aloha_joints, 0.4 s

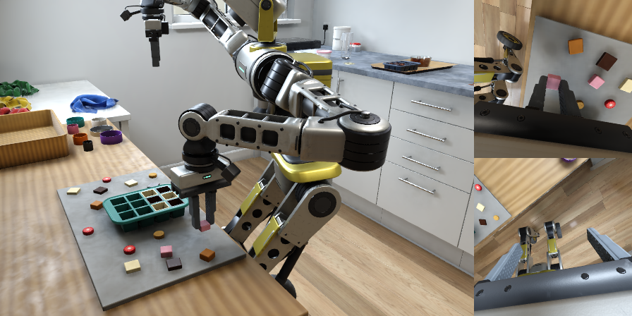R joints 140 48 -108 109 -53 98 -121, 352 -196 297, 0 0 -100, 0 -100 0, 110. L joints 116 105 -119 133 -97 92 -37, 260 391 57, 0 0 -100, 92 40 0, 22. Torso joints 339. Base. Camera 298 1092 480, -14 -91 -38, -99 16 -1
[2.030, 1.839, -2.073, 2.323, -1.700, 1.608, -0.652, 0.20, 2.442, 0.835, -1.892, 1.910, -0.925, 1.715, -2.115, 1.00, 0.339, 0.000, 0.000, 0.000]

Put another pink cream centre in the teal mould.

[2.024, 1.554, -2.050, 2.350, -1.589, 1.548, -0.379, 0.19, 2.442, 0.835, -1.892, 1.910, -0.925, 1.715, -2.115, 1.00, 0.339, 0.000, 0.000, 0.000]
